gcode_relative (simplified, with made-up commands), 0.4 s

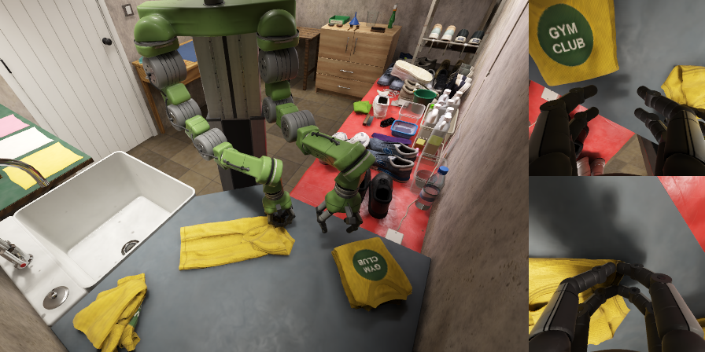R 435 200 878, -4 15 -99, -18 97 16, 0, tips 19 -8 144, 18 7 143, -18 5 143, -18 -5 142. L 522 362 971, 1 -2 -100, -1 -100 2, 56, tips 19 36 147, 18 -36 147, -18 -36 146, -18 36 146. Base. Camera 980 177 1621, -72 -4 -69, -1 100 -5

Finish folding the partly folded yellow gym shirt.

T1 G91 G1 X-0.4 Y0.1 Z7.7 A9.8 B1.9 C0.1 S0.0
T2 G91 G1 X1.8 Y-31.2 Z-8.0 A-1.4 B-0.2 C-1.2 S55.2
